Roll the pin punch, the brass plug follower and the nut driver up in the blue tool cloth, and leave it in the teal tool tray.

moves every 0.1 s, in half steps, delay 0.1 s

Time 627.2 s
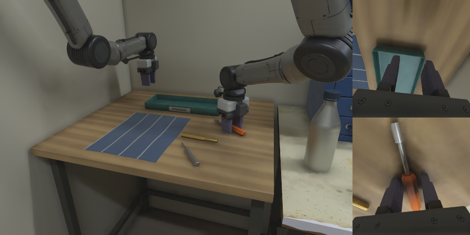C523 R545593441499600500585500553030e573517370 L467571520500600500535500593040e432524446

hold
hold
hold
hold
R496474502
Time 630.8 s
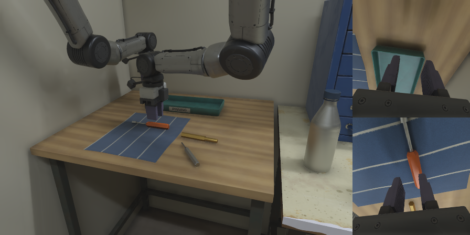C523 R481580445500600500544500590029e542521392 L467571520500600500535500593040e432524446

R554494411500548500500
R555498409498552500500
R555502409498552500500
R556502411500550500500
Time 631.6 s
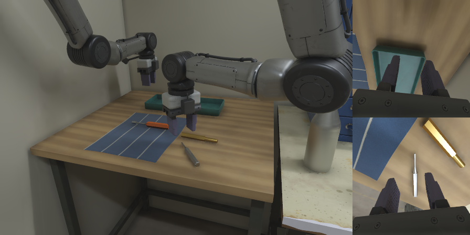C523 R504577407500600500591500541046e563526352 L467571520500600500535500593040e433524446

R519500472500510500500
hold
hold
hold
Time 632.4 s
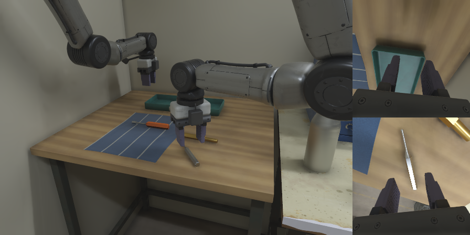C523 R508583400500600500595500530046e565525343 L467571520500600500535500593040e433524446

R500544500e493504505
R500532500
R500516500
hold
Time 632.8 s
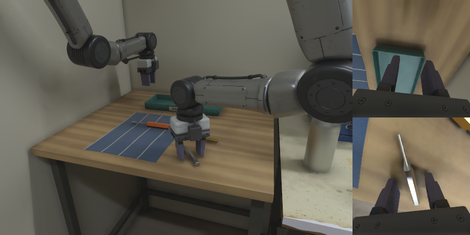C523 R508592400500600500596500529046e563527343 L467571520500600500535500593040e432524446

hold
R500500500500500500460
R500500500500500500460
R500500500500500500460
hold
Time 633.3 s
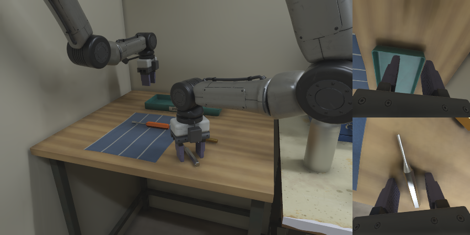C523 R508593400500600500596500530046e563527343 L467571520500600500535500593040e432524446

R500500500500500500461
hold
hold
hold
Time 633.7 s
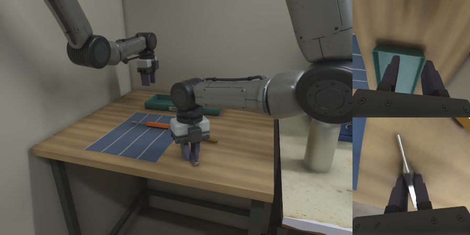C523 R508593400500600500596500530015e563527343 L467571520500600500535500593040e432524446

hold
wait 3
R498474504
R493448509
R482434526500488500500
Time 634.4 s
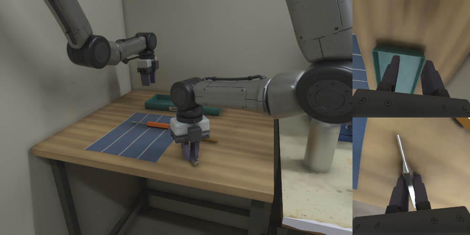C523 R507591400500600500596500530014e563526343 L467571520500600500535500593040e432524446

R466434545500474500500
R450454566500462500500
R441478577500454500500
R436492581500450500500
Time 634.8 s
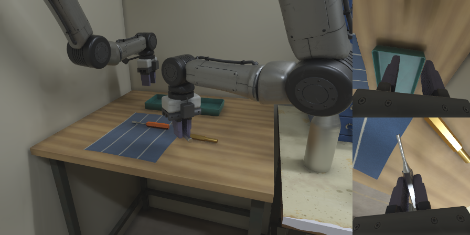C523 R501578409500600500589500545014e561527354 L467571520500600500535500593040e432524446

R436496581500448500500
R436498581500446500500
R436502581502448500500
R439514579502452500500
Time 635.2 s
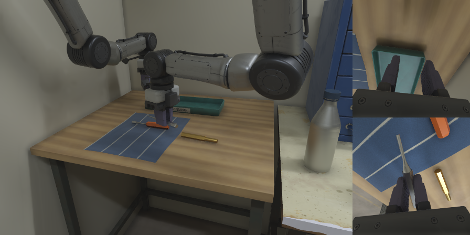C523 R487578426500600500565500576014e551526376 L467571520500600500535500593040e433524446

R445528573500458502500
R459544553500470502500
R475556532502482500500
R489554513
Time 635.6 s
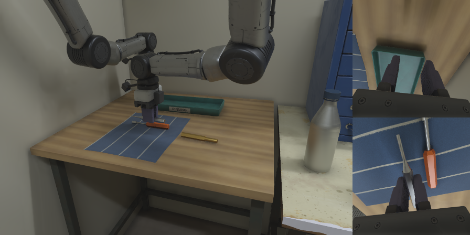C523 R476583442500600500539500592014e538522391 L467571520500600500535500593040e433524446

R498540504500498500510e484500505
R500522500500500500507e496498504
hold
hold
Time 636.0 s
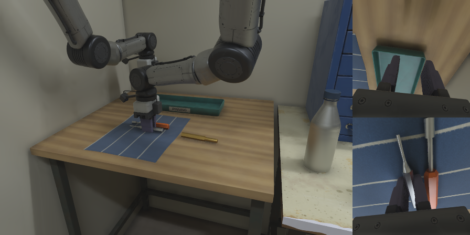C523 R474592444500600500535500594014e533522393 L467571520500600500535500593040e432524446

hold
hold
hold
hold
hold
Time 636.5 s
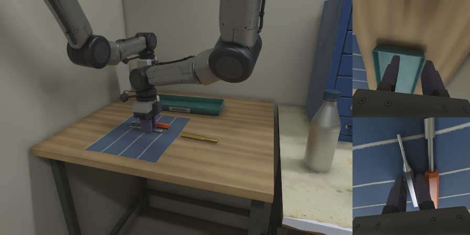C523 R474592444500600501536499593021e534522393 L467571520500600500535500593040e432524446

R504476498
R511450495500500500525
R533438487
R556440477500502500500
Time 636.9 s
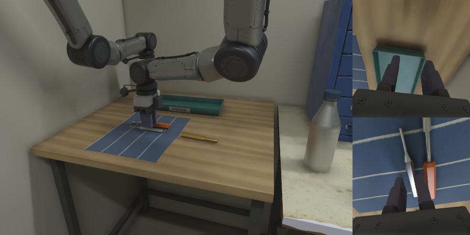C523 R476585443500600501535499593021e537522393 L467571520500600500535500593040e432524446

R577458469498504500500
R588480462498506500500
R594496460498506500500
R594500458500506500500
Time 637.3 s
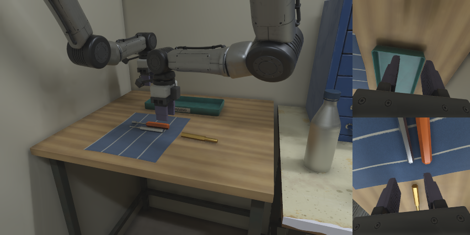C523 R492578436500600500539500592046e553520386 L467571520500600500535500593040e432524446

R592500460500506500500
R590500462
R575502467498502500500
R555502475
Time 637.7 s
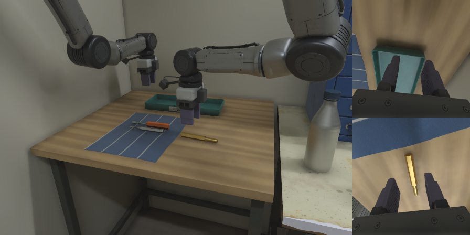C523 R512578427500600500542500591046e570518374 L467571520500600500535500593040e432524446

R527500488500502500500
R510500497
hold
hold
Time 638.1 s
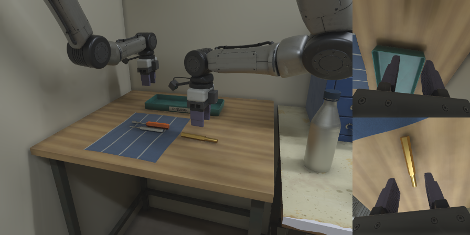C523 R517578424500600500543500591046e575516369 L467571520500600500535500593040e432524446

R498524500
R498546500
R496556500
R498554500
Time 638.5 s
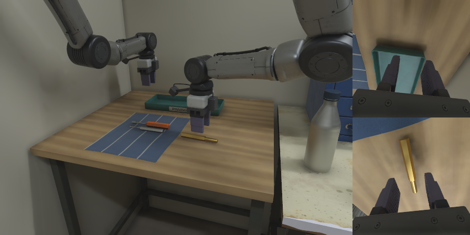C523 R517584424500600500543500591046e574517369 L467571520500600500535500593040e433524446

R500544500
R500532498
R500516498
hold
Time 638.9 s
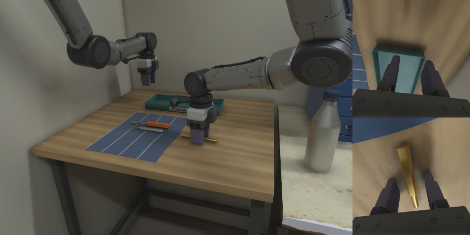C523 R517593424500600500542500591046e570519369 L467571520500600500535500593040e432524446

hold
R500500500500500500460
R500500500500500500460
R500500500500500500460
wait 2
R500500500500500500463
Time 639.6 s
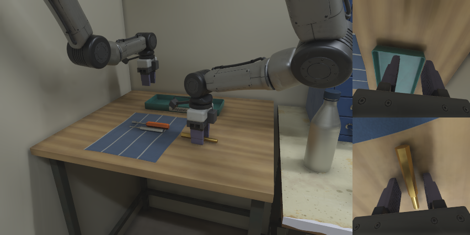C523 R517593424500600500542500591037e570519368 L467571520500600500535500593040e432524446

hold
hold
hold
hold
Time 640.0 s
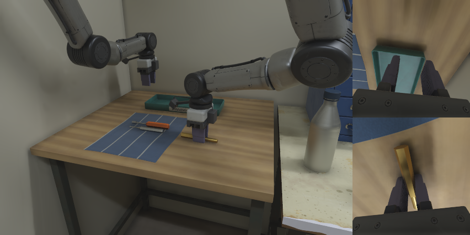C523 R517593424500600500542500591016e570519368 L467571520500600500535500593040e432524446

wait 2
R498476504e509490509
R491450507
R478434522500498500500
R463434535
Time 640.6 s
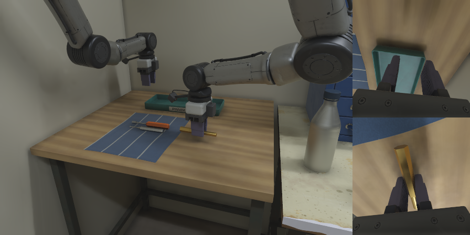C523 R516586425500600500542500591016e571518370 L468571520500600500535500593040e432524446

R441452551500498500500
R430476562500496500500
R426492566500494500500
R426496566
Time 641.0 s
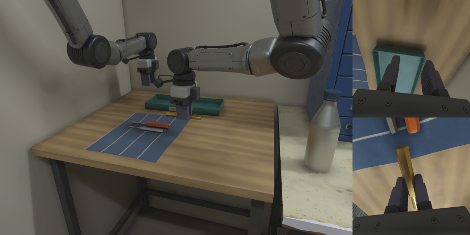C523 R503578437500600500540500592016e564518381 L467571520500600500535500593040e433524446

R426498566500496500500
R426502566500496500500
R428516562502496500500
R435532556502496500500
